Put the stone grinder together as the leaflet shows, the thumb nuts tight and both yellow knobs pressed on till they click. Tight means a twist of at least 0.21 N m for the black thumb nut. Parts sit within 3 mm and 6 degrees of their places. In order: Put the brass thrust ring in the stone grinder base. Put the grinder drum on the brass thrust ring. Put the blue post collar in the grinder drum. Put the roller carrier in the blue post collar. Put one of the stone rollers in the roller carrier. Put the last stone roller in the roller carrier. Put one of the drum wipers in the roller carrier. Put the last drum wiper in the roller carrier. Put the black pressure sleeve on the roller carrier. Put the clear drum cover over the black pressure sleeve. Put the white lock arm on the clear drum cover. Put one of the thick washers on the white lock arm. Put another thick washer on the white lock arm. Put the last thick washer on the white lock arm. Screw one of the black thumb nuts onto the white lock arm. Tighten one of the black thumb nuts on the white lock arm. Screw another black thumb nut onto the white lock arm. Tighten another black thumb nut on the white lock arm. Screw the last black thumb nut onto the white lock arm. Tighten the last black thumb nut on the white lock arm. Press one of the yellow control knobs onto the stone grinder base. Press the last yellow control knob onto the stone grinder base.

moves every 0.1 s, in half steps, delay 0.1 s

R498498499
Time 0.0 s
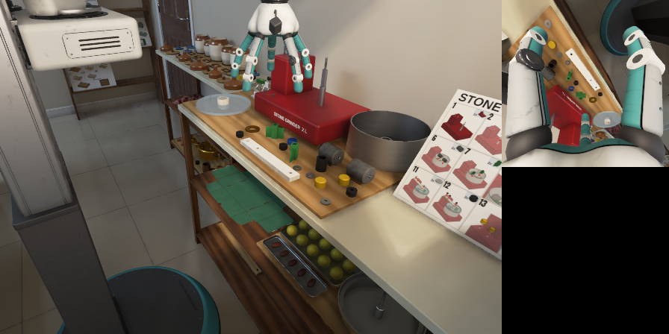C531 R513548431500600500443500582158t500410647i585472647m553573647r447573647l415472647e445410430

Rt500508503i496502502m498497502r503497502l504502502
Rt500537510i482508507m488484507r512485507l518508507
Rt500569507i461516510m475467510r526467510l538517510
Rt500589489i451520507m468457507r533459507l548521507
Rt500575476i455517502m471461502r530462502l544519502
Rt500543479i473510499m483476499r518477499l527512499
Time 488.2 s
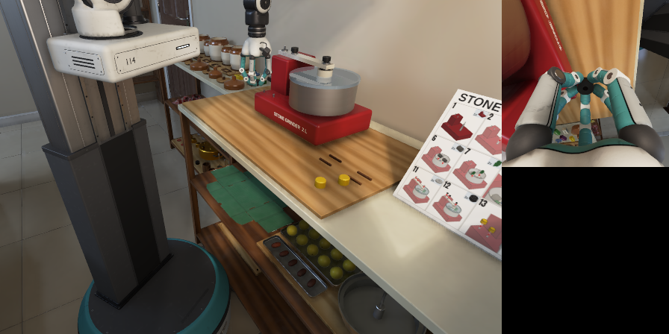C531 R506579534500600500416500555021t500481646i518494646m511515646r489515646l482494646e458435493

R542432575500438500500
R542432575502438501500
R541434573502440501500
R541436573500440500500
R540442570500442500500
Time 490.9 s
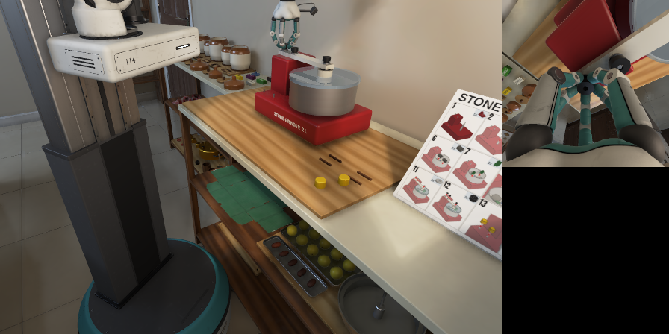C531 R533557573500600500416500446021t500481646i518494646m511515646r489515646l482494646e467452507

hold
R499504498500544500500
R499504498500588500500
R499504498500606500500
R499504498500608500500i478509485m489481487l521503487
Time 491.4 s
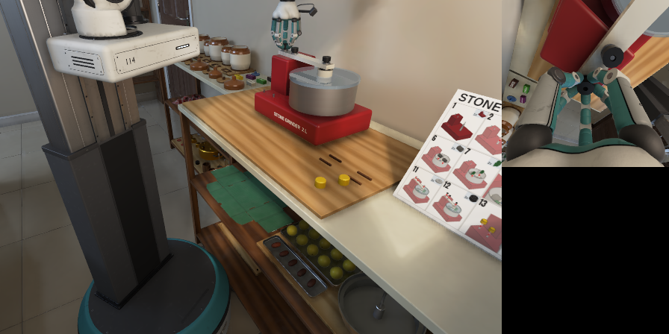C531 R533557573500600500401500484021t500481646i518494646m511515646r490515646l482495646e467452507

R499502498500608500500
R499502498502608499500
R499502498502608499500
R497502497500608500500i478510485r511482488l521504488
R498502499501608502500
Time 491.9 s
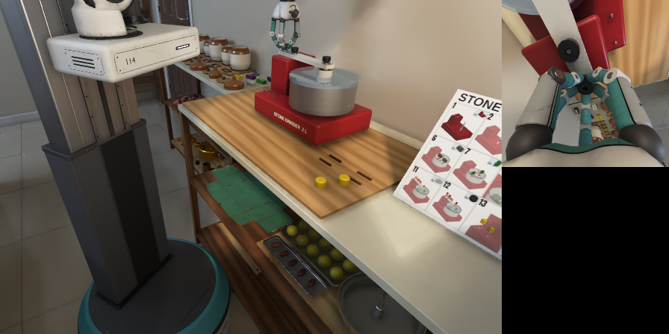C531 R533557573500600500433500574021t500481646i518494646m512515646r490515646l482494646e467452507

R498502499500608500500
R499502498500608500500
R498502499500608500500
R498502499500608500500
R498502499500608500500
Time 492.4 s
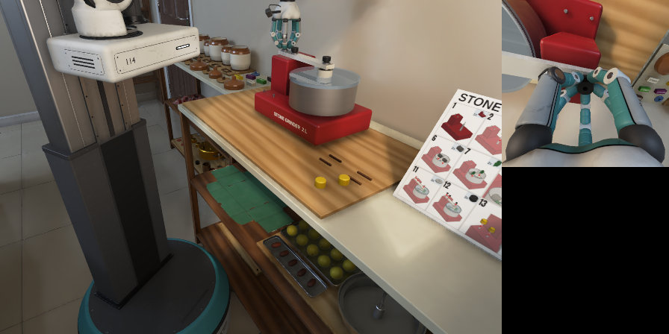C531 R533557573500600500526500597021t500481646i518494646m511515646r489515646l482494646e467452507

R498502499500608500500
R498502499502608499500
R498502499502608499500
R498502499500610500500
R498502499500610500500
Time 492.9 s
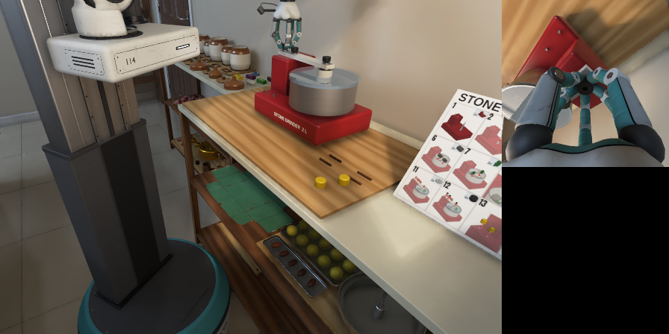C531 R533557573500600500595500531021t500481646i518494646m511515646r489514646l482494646e467452507

R498502499500608500500
R498502499500608500500
R498502499500608500500
R498502499500608500500
R498502499500608500500
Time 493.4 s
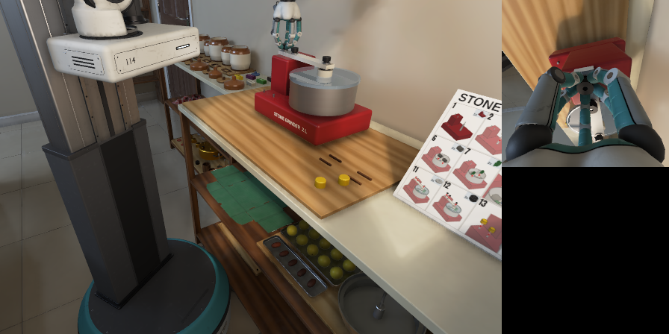C531 R533558573500600500578500437021t500481646i518494646m511515646r489515646l482494646e467452507

R498502499500608500500
R498502499499608498500
R498502499499608498500
R498502499500608500500
R498502499500608500500
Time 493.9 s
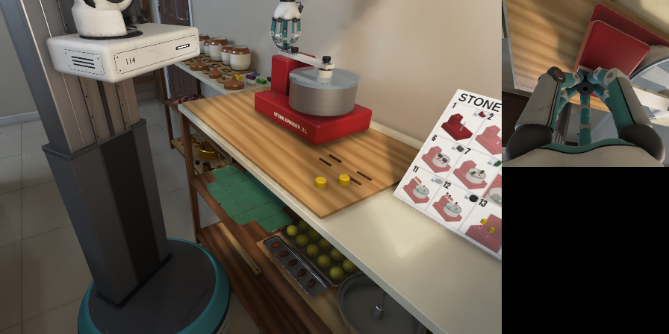C531 R533558573500600500489500401021t500481646i518494646m511515646r489515646l482494646e467452507

R499502498500580500500
R499500498500538500500
hold
hold
R498498499t500510495i484508491m492487492r509487492l516503492
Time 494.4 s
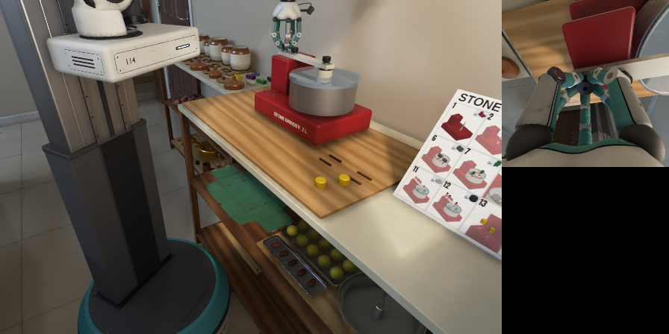C531 R533558573499600500446500416021t500481646i518494646m511515646r489515646l482494646e467452507

R498496499t500503499i495502498m497496498r503496498l505501498
Rt500499500i501500500m501500500r500501500l499500500
R499496498500498500500
Rt500499499i500500499m500500499r500500499
R498498499500492500500i500500499m500500499r500500499l500499499
R498496499502456499500t500497499i503499499m502502499r498502499l497499499
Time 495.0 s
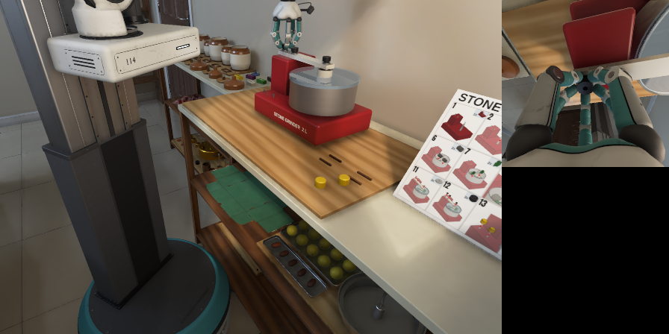C531 R533557573499600500447499415026t500479646i520493646m512517646r488517646l480494647e467452507

R498496499502416499500t500494501i507498500m504505500r496505500l494498500
R499498498499398498500m504505500r496505500
R499500498499394498500i504499501
R498498499500392500500
R498498499500394500500m500500501r500501501
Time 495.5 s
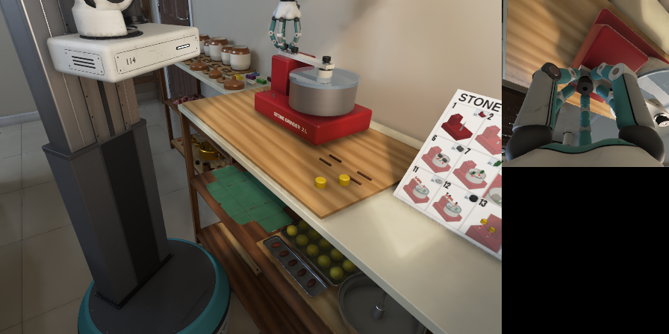C531 R533557573500600500525500403038t500473647i526491646m516522646r484522646l474491647e467452507

R498498499500394500500
R497498497500394500500
R497498497500394500500
R498498499500394500500
R498498499500394500500
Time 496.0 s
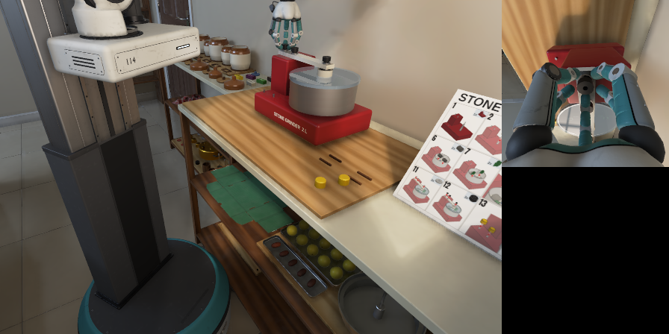C531 R533557573500600500595500468039t500473647i526491647m516522647r484522647l474491647e466451507

R498498499500394500500
R499496498500394500500
R499496498500394500500
R498498499500392500500
R498500499500392500500
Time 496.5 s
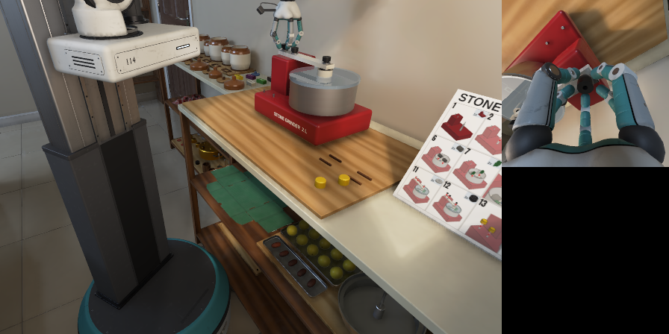C531 R533557573500600500579500562039t500473647i526491647m516522647r484522647l474491647e466451507

R498498499500394500500
R498498499500394500500
R498498499500394500500
R498498499500394500500
R499498496500394500500
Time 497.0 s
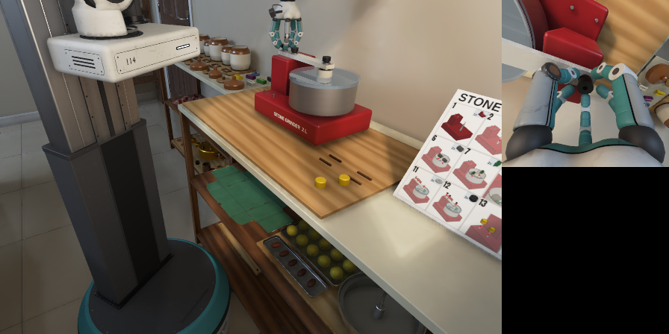C531 R533557573500600500491500600039t500473647i526491647m516522647r484522647l474491647e467452507

R499498496499394498500
R498498499499394498500
R496498499500394500500
R498498499500394500500
R499498498500394500500
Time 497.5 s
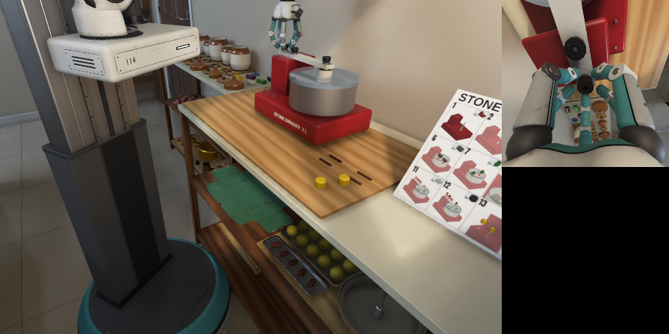C531 R533557573500600500412500547039t500473647i526491647m516522647r484522647l474491647e467452507

R498498499500394500500
R498498499500394500500
R498498499500394500500
R498498499500420500500
R497498497500464500500
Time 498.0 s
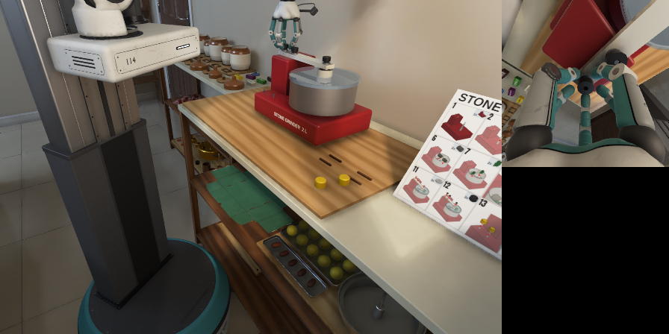C531 R533557573500600500411500454039t500473647i526491647m516522647r484522647l474491647e467452507

R497498497502492499500
hold
hold
Rt500501500r501499500
Rt500505500i496501500m497497500r503496500l504501500
Rt500508500i493502500m495494500r504493500l507502500
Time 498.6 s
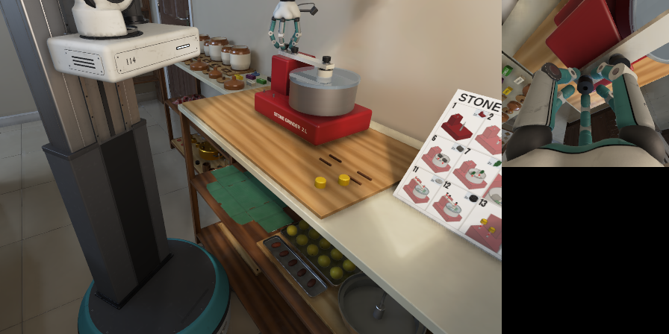C531 R533557573500600500416500446038t500473647i526491647m516522647r484522647l474491647e466451507

Rt500506500i490503500m494492500r503495500l510503500
Rt500506500i495502500m497495500r504495500l505502500
Rt500501499i495502499r503496499l505502499
Rt500507496i492503495m494492494r506492495l509503495
Rt500513493i483505490m489485489r510486490l517505490
Rt500517490i478507486m486480485r514482486l522507486
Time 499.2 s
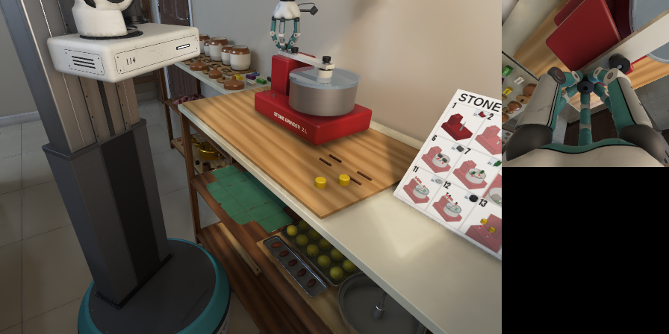C531 R533557573500600500415500447024t500480647i519494647m512516647r488516647l481494647e466451507

R499496498500528500500m486481486
R499496498500570500500t500516491i480507487r513483487
R498496499500598500500
R498496499500606500500r512482487l521505487
R498496499500606500500
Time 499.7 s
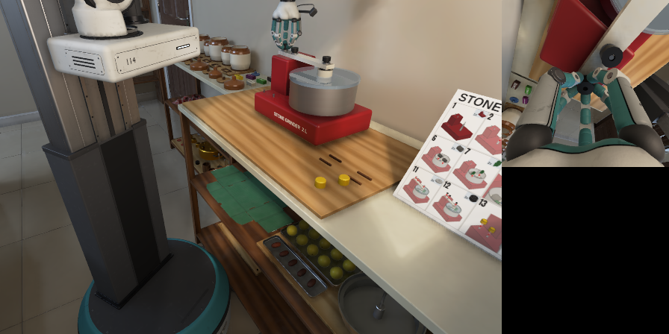C531 R533557573500600500401500487022t500481646i518494646m512515646r489515646l482495646e467452507

R498496499500606500500
R498496499500606500500
R498496499500608500500
R498496499500608500500m485482487l522504487
R498496499500606500500
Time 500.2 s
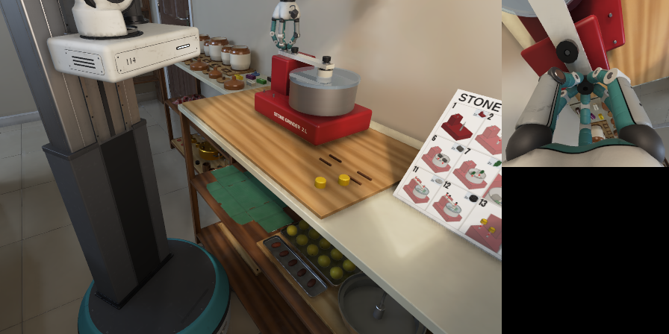C531 R533558573500600500435500576022t500481646i518494646m512515646r489515646l482495646e467452507

R498496499500606500500
R498496499500606500500
R498496499500608500500
R499496498500608500500
R499496498500606500500
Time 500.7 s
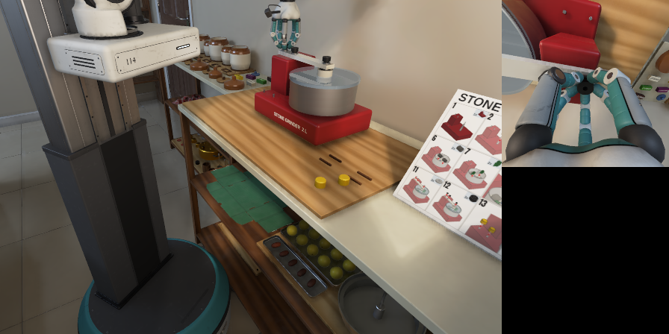C531 R533558573500600500529500596022t500481646i518494646m511515647r489515646l482494646e466452507

R498494499500606500500
R498494499500606500500
R498496499500608500500
R498494499500608500500
R498494499500606500500
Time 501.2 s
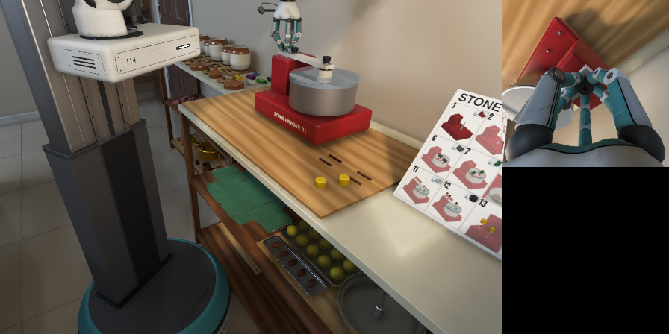C531 R533558573500600500596500528022t500481646i518494646m511515647r489515646l482494646e467452507

R498494499500606500500
R498494499499608498500
R498494499499608498500
R498494499502606499500
R498494499502606499500
